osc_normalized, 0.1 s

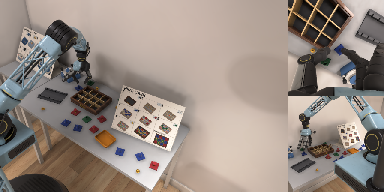R 738 129 904, -12 0 -99, -57 82 7, 33, tips 0 -29 176, 30 122 159, 0 27 178, -30 122 159. Camera -209 -905 1987, 67 35 -65, 54 -83 11

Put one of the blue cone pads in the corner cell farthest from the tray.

[0.014, 0.072, -0.050, -0.007, 0.004, 0.049, 0.57, 0.000, 0.000, 0.000, 0.000, 0.000, 0.000, 0.000, 0.000, 0.000, 0.000, 0.000, 0.000]
